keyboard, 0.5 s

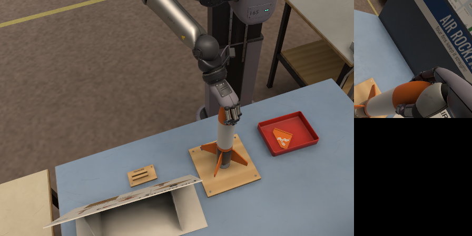R 89 712 537, 0 100 0, 50 0 -86, 41, tips 13 13 105, 18 66 106, 4 67 105, -11 60 102. Base. Camera 1780, -7 80 60, 100 8 0

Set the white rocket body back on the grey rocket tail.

> d1 s3 e50 x14
